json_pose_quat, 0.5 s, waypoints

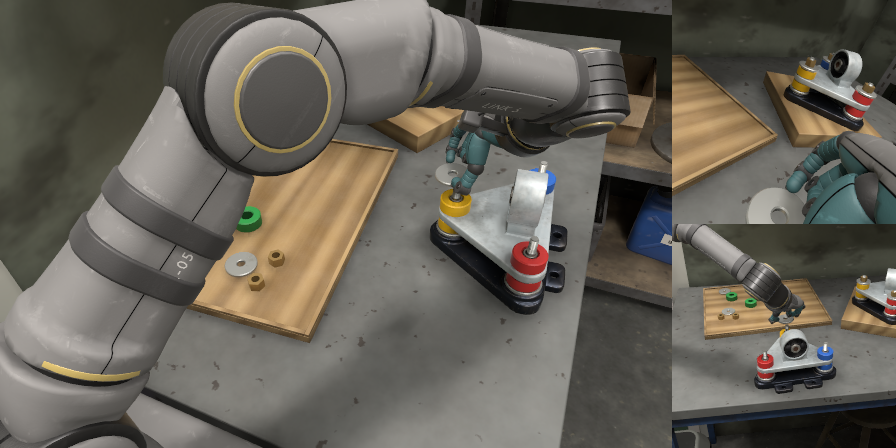R 543 -137 110, -16 38 -91, 92 39 0, 24, tips 13 14 91, 14 64 92, 5 38 55. Base. Camera 12 -246 516, 66 34 -67, 41 -91 -6
{"arm": {"position": [0.543, -0.137, 0.110], "rotation": [0.176, -0.538, -0.816, -0.115], "gripper": 0.024, "thumb": [0.013, 0.014, 0.091], "index": [0.014, 0.064, 0.092], "middle": [0.005, 0.038, 0.055]}, "base": [0.000, 0.000, 0.000]}

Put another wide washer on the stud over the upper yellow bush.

{"arm": {"position": [0.545, -0.143, 0.105], "rotation": [0.175, -0.542, -0.814, -0.116], "gripper": 0.009, "thumb": [0.014, 0.018, 0.090], "index": [0.014, 0.060, 0.090]}}
